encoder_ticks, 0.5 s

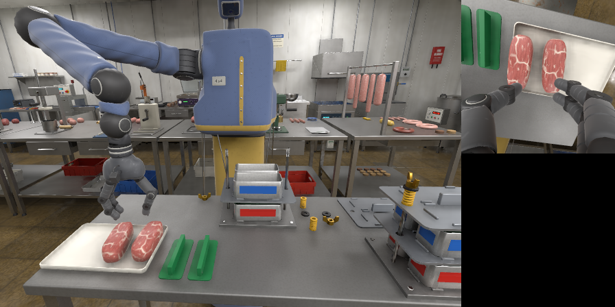R joints 106 39 -123 111 -65 4 -122, 701 -229 111, -1 -1 -100, 21 -98 1, 60, tips 0 -42 176, 15 40 178, -15 41 178. Torso joints 794. Base. Camera 1257 168 485, -94 -15 -31, -15 99 -2
3252,2487,648,3314,1304,2088,658,60,0,-42,176,15,40,178,-15,41,178,794,0,0,2048

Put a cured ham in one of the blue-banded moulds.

3231,2487,632,3243,1322,2089,593,62,0,-43,176,15,41,178,-15,42,178,795,0,0,2048
